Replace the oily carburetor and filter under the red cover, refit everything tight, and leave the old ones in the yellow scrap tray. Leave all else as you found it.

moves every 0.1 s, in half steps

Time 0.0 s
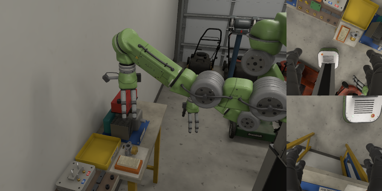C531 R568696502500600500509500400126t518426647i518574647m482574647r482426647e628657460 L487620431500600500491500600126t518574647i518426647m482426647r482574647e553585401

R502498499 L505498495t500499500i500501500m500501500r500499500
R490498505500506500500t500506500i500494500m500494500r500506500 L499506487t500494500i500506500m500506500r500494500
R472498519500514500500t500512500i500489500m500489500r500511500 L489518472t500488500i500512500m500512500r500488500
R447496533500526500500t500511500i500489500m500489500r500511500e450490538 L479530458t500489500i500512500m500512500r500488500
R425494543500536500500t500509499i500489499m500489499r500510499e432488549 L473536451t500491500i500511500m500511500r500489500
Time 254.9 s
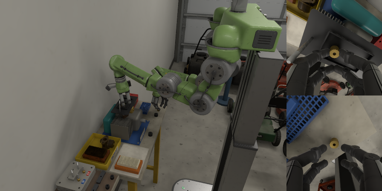C531 R531717573509599487582500558028t519478647i518522647m482522647r482478647e594650546 L476674518515599503478500598013t519515646i518485646m482494643r482506643e532621475

L501490502500456500500m500499500r500501500
L498484508500404500500t500502500i500499500m500499500r500501500
L493486510500380500500t500502500i500498500m500498500r500502500
L491492510500374500500t500502500i500497500m500497500r500503500
L488498505500374500500t500501500i500498500m500494501r500506501
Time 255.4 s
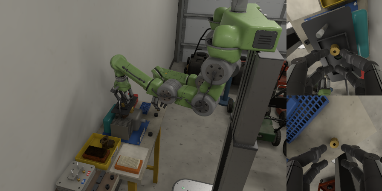C531 R531717573509599487582500558028t519478647i518522647m482522647r482478647e594650546 L474671521507599513412500547021t519519647i518482646m482491644r482509644e533628473

Re498498501 L487500502500376500500m500492502r500507502e510540495
L485500500500374500500m500492502r500507502
L486500498500374500500t500497500i500502500m500499502r500501502
L487506494500374500500t500494500i500505500m500502501r500498501
L490514491499384502500
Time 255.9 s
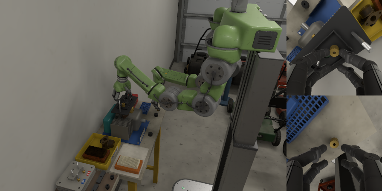C531 R531717573509599487582500558028t519478647i518522647m482522647r482478647e594650546 L470672520493599513413500450017t519516647i518483647m482485646r482515646e535638473

L496512493499424502500t500499500i500502500m500504500r500496500
L501506498502478501500t500493497i500510496m500508497r500492497
L506500502500544500500t500486494i500520491m500517492r500483492
L511500505500596500500t500486494i500518492
L515500504500620500500t500485493i500520491m500512494r500488494
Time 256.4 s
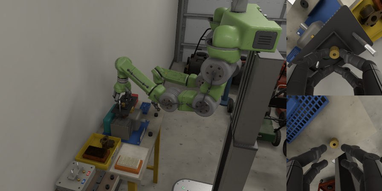C531 R531717573509599487582500558028t519478647i518522647m482522647r482478647e594650546 L471674521493599514408500460014t519514646i518485646m482494643r482506643e536640473

L518498503501626498500t500484493i500522490m500514493r500486493
L519498499500626500500t500483492i500525488m500516492r500484492
L518498497500624500500
L517498492500626500500
L515498490500626500500
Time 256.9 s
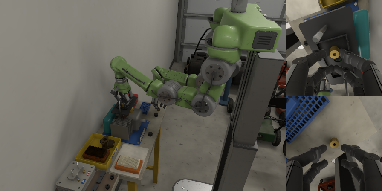C531 R531717573509599487582500558028t519478647i518522647m482522647r482478647e594650546 L475674520510599511424500565013t519514646i518485646m482495643r482505643e533630473

L514498487500626500500
L511498484500616500500t500487494i500519492m500512494r500488494
L508498488501576498500t500495498i500507498m500504498r500496498
L505498495500524500500t500501500i500499500m500499500r500501500
L501490502500456500500t500501500m500499500r500501500
